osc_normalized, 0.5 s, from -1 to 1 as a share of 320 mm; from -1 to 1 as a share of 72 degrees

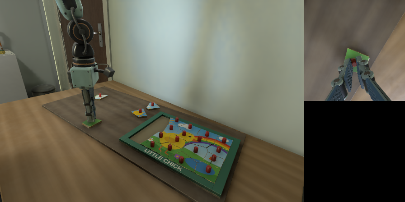R 395 103 766, 1 1 -100, -64 -76 -1, 11. Base. Camera 168 -403 1061, 67 62 -41, 69 -72 4

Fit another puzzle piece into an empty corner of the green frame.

[0.049, -0.142, 0.113, -0.002, -0.001, 0.261, 1.00, 0.000, 0.000, 0.000]
